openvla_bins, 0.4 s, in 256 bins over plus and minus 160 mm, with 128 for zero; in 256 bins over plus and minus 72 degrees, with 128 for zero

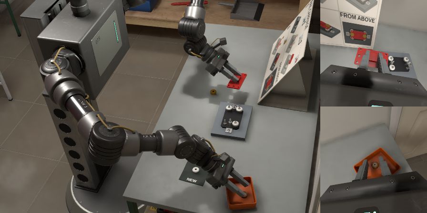R 270 268 1476, 77 63 13, -43 65 -63, 32. L 301 -118 1775, 79 61 8, -43 65 -63, 23. Base. Camera 1268, -10 -73 -68

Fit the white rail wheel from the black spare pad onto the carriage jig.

84 85 133 128 128 128 101 128 128 128 128 128 128 39 128 128 128
